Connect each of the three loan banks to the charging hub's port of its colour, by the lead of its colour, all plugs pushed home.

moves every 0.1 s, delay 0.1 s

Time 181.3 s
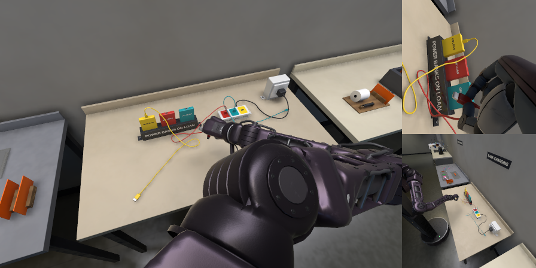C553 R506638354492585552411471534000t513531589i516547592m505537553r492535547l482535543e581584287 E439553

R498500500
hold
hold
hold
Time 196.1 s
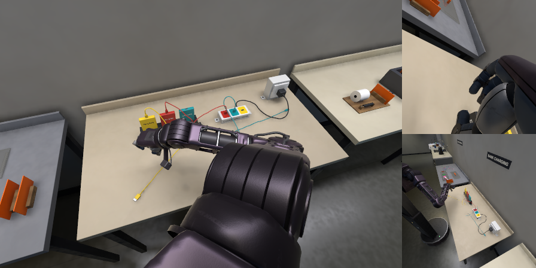C553 R454639334483598513407480530014t514520591i514558591m505536562r492534555l482533550e549605311 E439553

R490534478482506502500
R491535479482506502500
R491536479482506501500
R491536479482506501500
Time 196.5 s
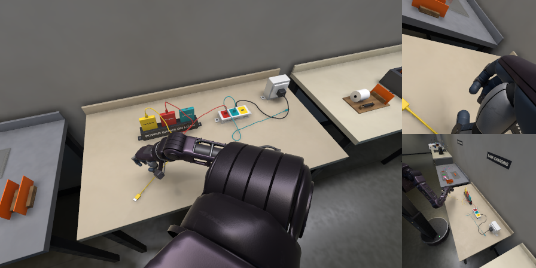C553 R450654323481597485411489544014t514520591i514558591m505536562r492534555l482533550e543613303 E439553

R491534479483505501500
R492532481485505501500
R494524485489504501500
R496516490492503501500
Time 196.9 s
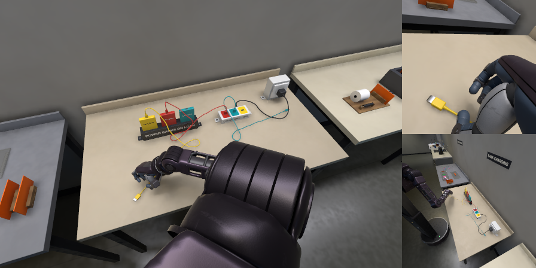C553 R447666316478592467414498551014t514520591i514558591m505536562r492534555l482533550e540617299 E439553

hold
R499502498
hold
hold
R498503499
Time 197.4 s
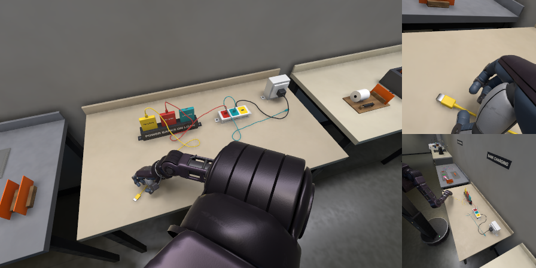C553 R446669314477590463415500552014t514520591i514558591m505536562r492534555l482533550e539618298 E439553

R495507498
R490512497500501500500
R487516496500502500500
R486518495500502500500
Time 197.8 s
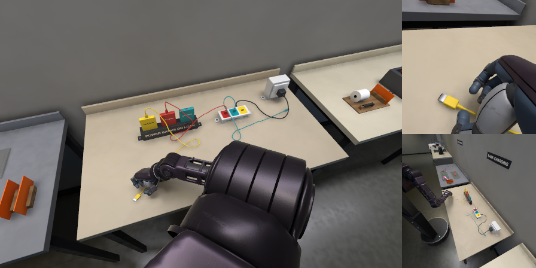C553 R443672313477590463415500553014t514520591i514558591m505536562r492534555l482533550e536620297 E439553

R488519496
R492515497500501500500
R496512499
R499508499
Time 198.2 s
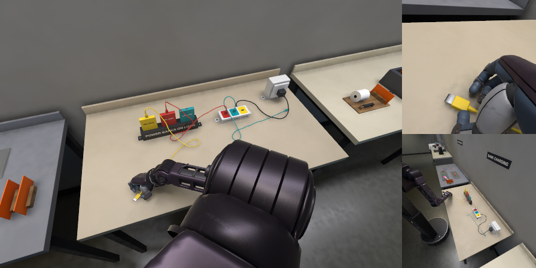C553 R439680312476590463416500555014t514520591i514558591m505536562r492534555l482533550e530622294 E439553

R500505499
hold
hold
Rt500504501i500496501
hold
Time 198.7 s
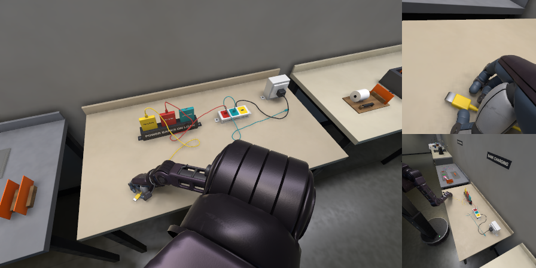C553 R439680313476590463416500555014t515521590i514558591m505536562r492534555l482533550e529622295 E439553

Ri500496501
Ri500496501
Rt499503500i501496500
Ri501496500
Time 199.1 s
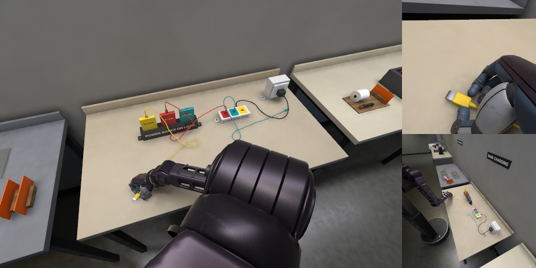C553 R439680313476590464416499555008t516524590i515553591m505536562r492534555l482533550e529622295 E439553

Rt498498500i500496500
Rt499499500i499500500
Rt500510497i501492496m500500499r500500499l500500499
Rt502520491i504484490m500500497r500500497l500500498
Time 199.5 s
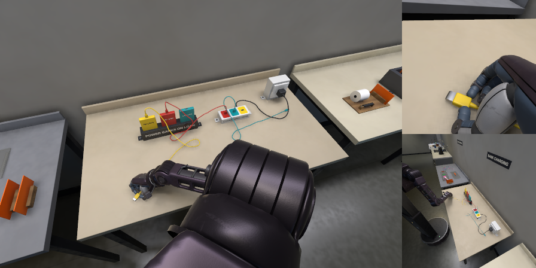C553 R439680313476590464416499555006t515524589i515550591m505536562r492534555l482533550e529622295 E439553

R500503499t503525485i505479484
R500501499m500500497r500500498l501500498
R500499499t502526483i505477483m500500497r500500498l501500498
R500493499r500500498
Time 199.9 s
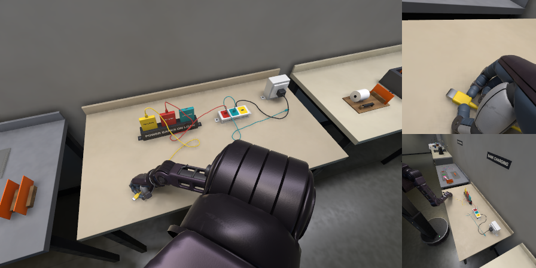C553 R439680313476590464416500555004t517527590i515550591m506536559r492534552l482533548e529622294 E439553

R501485499502499499500t501524484i505478484m500500497r500500498l500500498
R502474499506498499500t500519487i504481486r500500498l500500498
R503466500510496499500t500515491i503485490m500500497r500500498
R505459500513495499500t499511493i502488492r500500498l500500498
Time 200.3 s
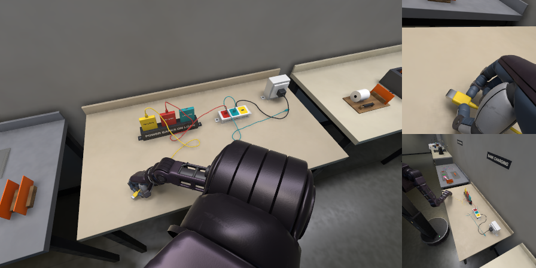C553 R440673312477592468415498553003t517527591i515550592m506537555r492534550l482533545e532622294 E439553

R506454500515494498500t499514491i503485490m500500498r500501498
R506452499515493498500t500517490i501483488m500501499l500501499
R506454499515493498500t503519488i499482486m500501499l500501499
R506456500515494498500t504521487i502479484r499501499
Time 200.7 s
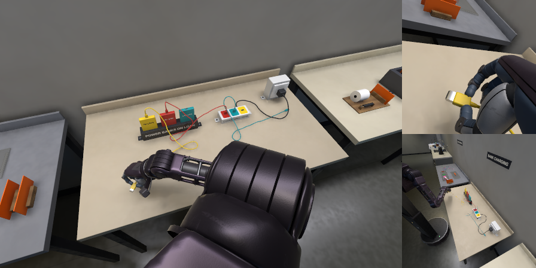C553 R443654313482597486411490544004t513527590i517550592m506537553r492535548l482534544e537620296 E439553

R505460500514495498500t506524484i505477481l500501499
R503470499510496499500t506525483i505477480e500497508
R502481499506497499500r500501500e500498505
R501491499503498500500t503524484i505478482
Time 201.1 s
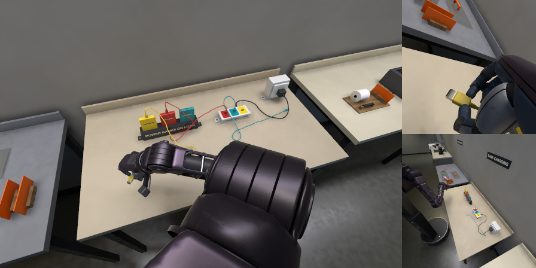C553 R445639314484599502408484535004t516527591i515550591m506538553r491535547l482535543e538617300 E439553

Rt501520487i504482487m500501499r500501499l500501499
R499500499500500500500t501515491i503486491m500501498
Rt500512493i502489493m500501499
hold
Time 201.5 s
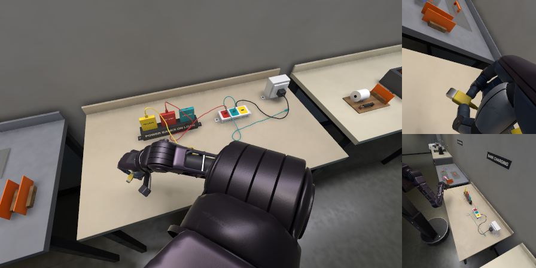C553 R445638314484599503408484535004t516527591i515549591m506538551r491536546l481536542e538617301 E439553

Rm500500501l500500501 B498498500
B492492500
B483483500
B474474500
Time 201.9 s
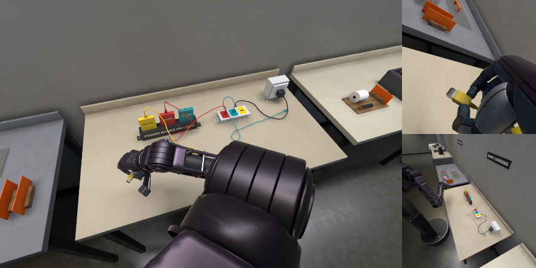C553 R446639314485599503408484535005t516526590i515549591m506539552r491536546l481536542e541617301 E439553

B466466500
B460460500
B456457500
B454455500
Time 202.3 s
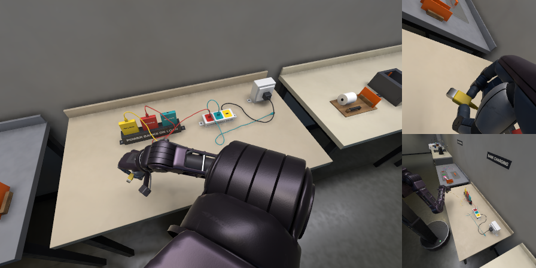C553 R446639314484599503408484535005t516526590i515549591m506539552r491536546l481536543e536617300 E439553

B454454500
B455455500
B458459500
B464465500
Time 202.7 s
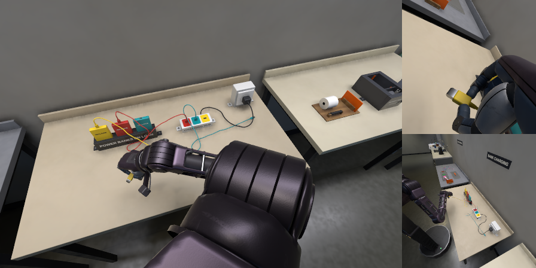C553 R445639314484599503408484535005t516526590i515549591m506539552r491536546l481536543e537617300 E439553

B470471500
B479479500
B488487500
hold
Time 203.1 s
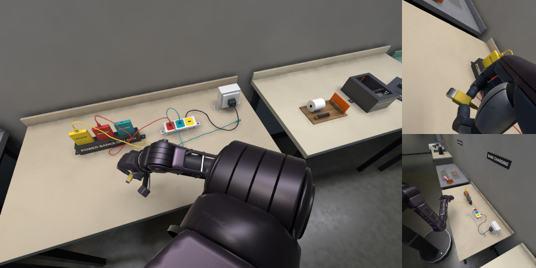C553 R444638313484599503408484535005t516526590i515549591m506539552r491536546l481536543e536617300 E439553

hold
hold
hold
hold
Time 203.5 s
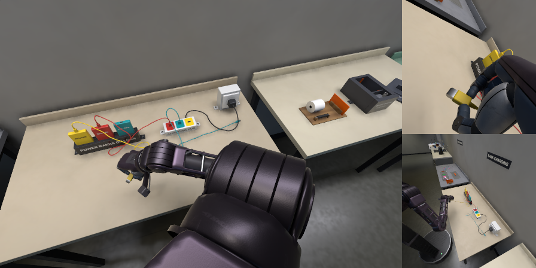C553 R445639314484599503408484535005t516526590i515549591m506539552r491536546l481536543e539617301 E439553

hold
hold
hold
R501499503502499500500
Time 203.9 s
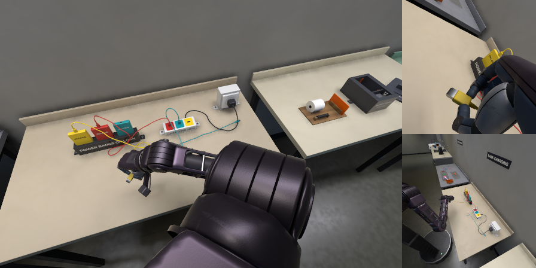C553 R445639314484599503408484535005t516526590i515549591m506539552r491536546l481536543e538617301 E439553

R504498509505498499500
R510496519510495498500
R514494527514493497500
R518493535517492497500
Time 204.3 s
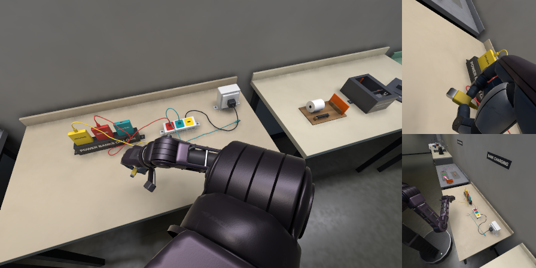C553 R449637321486598514405482527005t516526590i515549591m506539552r491536546l481536543e543612306 E439553

R520492539519491497500
R521492540521490497500
R521492541522490497500
R520493541521490496500
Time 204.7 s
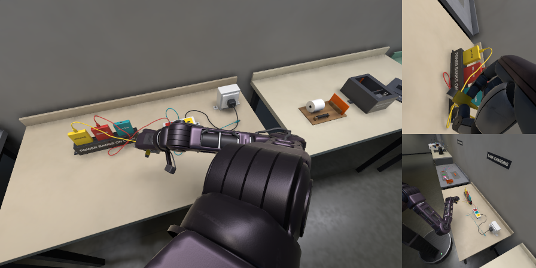C553 R458634339486591540402481508005t516526590i515549591m506539552r491536546l481536543e553599314 E439553

R520493541521490496500i502489494m500499500r500500501
R521492541521490496500
R522493541521491497500
R521496540520491497500
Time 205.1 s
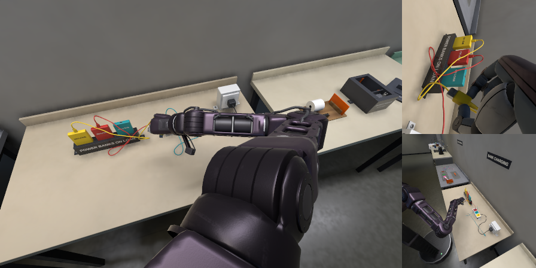C553 R465631355483578560401486491004t516526590i515549591m506538552r491536547l481536543e559589318 E439553

R519500537518492497500
R517507534516493497500
R516515531514494497500
R514521527512494498500
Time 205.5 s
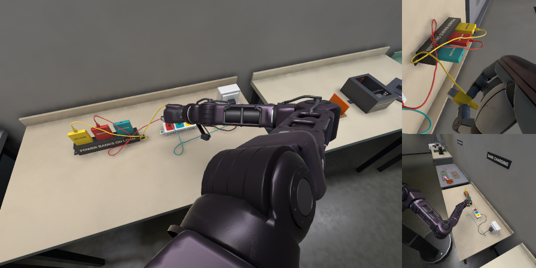C553 R474632372478561576403494476004t516526590i515549591m506538552r492536547l481536543e562582319 E439553

R512524524511495498500
R512526523510496498500
R512527523510496498500
R512526524510495498500
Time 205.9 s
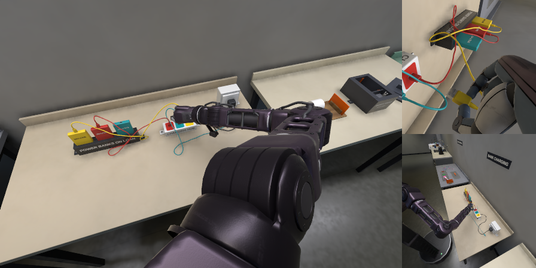C553 R478641381474551582405500470004t516526590i515549591m506538552r492536547l481536543e560586319 E439553

R511526524509495498500
R510523521508496499500
R509521518507497499500
R507515512506498499500
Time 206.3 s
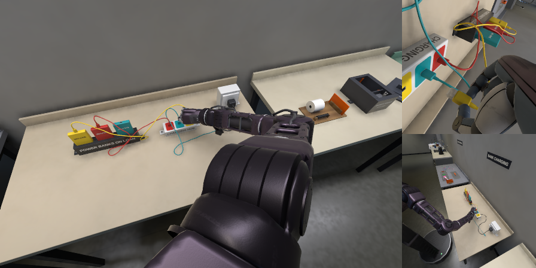C553 R483651391469541586407506464004t516526590i515549591m506538552r492536547l481536543e553593319 E439553

R504509507504499499500
hold
R500500500
hold
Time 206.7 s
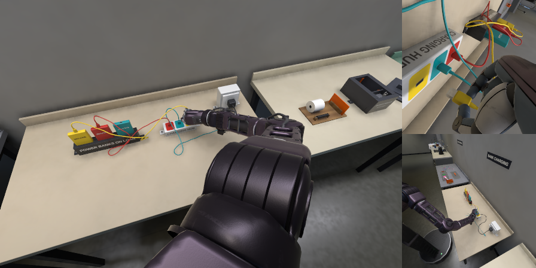C553 R485655394468537587408509463004t516526590i515549591m506538552r492536547l481536543e549597319 E439553

hold
R499502501
R498506504
R496512507
R495516508
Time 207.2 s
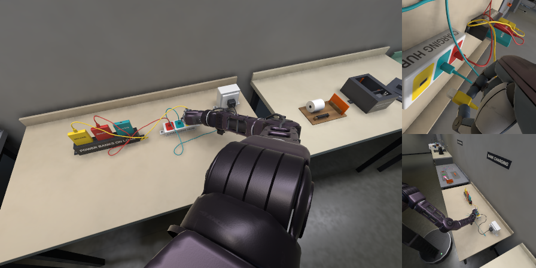C553 R484656395468537587408508463004t516526590i515549591m506538552r492536547l481536543e548597319 E439553

R495516507
R497514504
R498509501
R499505499
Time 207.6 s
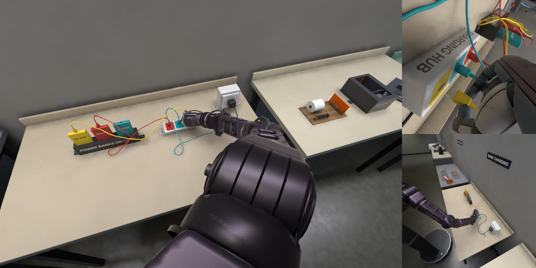C553 R483663398468537587408508463004t516526590i515549591m506538552r492536547l481536543e538602321 E439553

hold
R500500499
hold
hold
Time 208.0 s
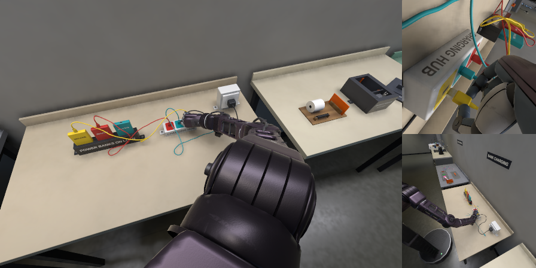C553 R483664398468537587408508463004t516526590i515549591m506538552r492536547l481536543e537602321 E439553

Rt499512493
hold
R500500499
R500501499
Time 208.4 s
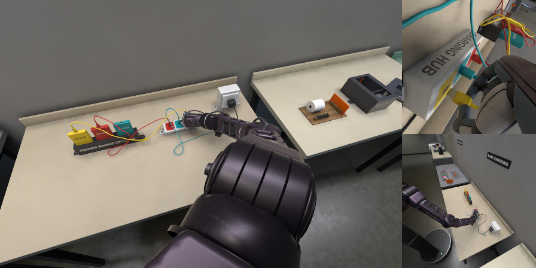C553 R483664398468537587408509463004t516526590i515550591m506538552r492536547l481536543e537602321 E439553

R499502498
R499502498500499500500
R499503498
R500503499
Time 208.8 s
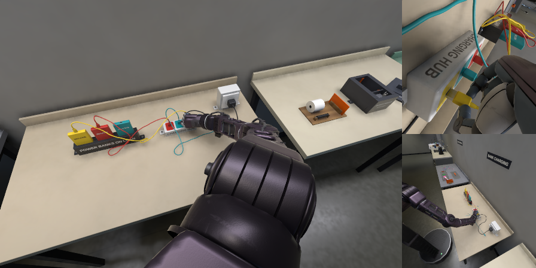C553 R483665398468537587408508462005t515526590i515550591m506538552r492536547l481536543e536603321 E439553

hold
Rt501515492i503486492
R500501499t502518490i504484489
Rt502520488i504482487
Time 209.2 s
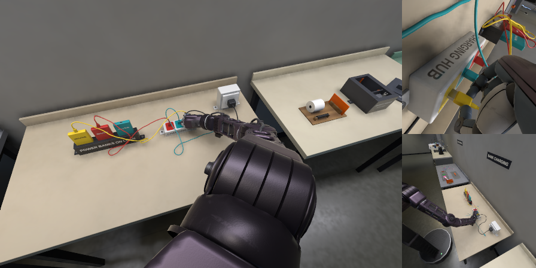C553 R483665398467537587408508462004t514527590i515550592m506538552r492536547l481536543e535603321 E439553

Rt503522486i505480485
Rt503524484i505478483
Rt504525482i506477481
R500502499
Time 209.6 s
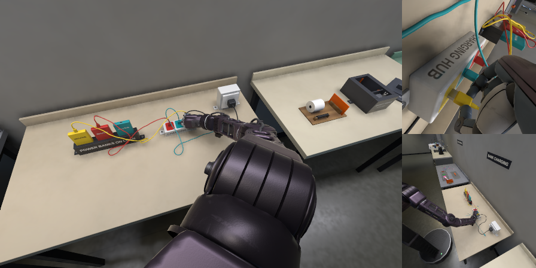C553 R483665398467537587408508462004t514527590i515550592m506538552r492536547l481536543e535603321 E439553

hold
R500503498
R500503498
hold
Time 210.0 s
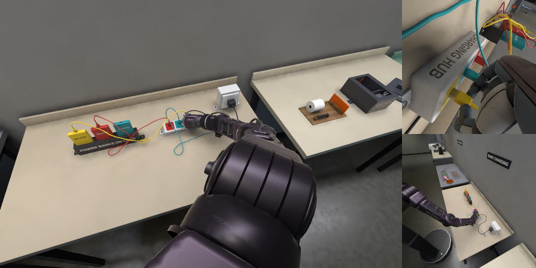C553 R483666399467537587408508462004t515527590i515550592m506538552r492536547l481536543e534603321 E439553

R500503498
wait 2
R500504499
R501505499
R501506499
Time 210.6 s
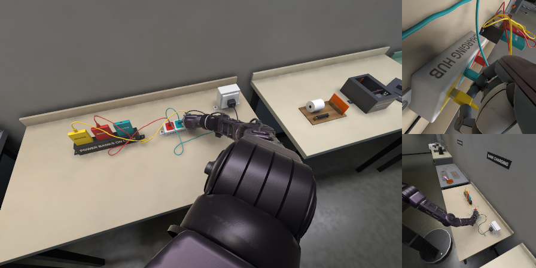C553 R483666399467537587408508462003t515528590i515550592m506538552r492536547l481536543e533604322 E439553

R501507500
R501508500
R501509500
R502510499t505523484
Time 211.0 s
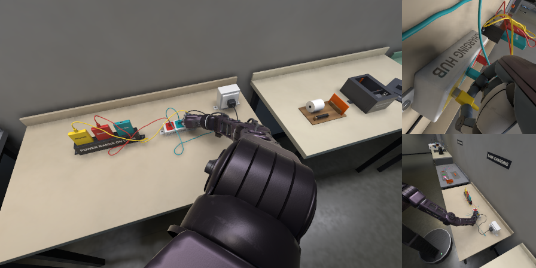C553 R483666400467536587408508462003t514528589i515550592m506538552r492536547l481536543e531604322 E439553

R502509497
R504509497
R504509497
hold
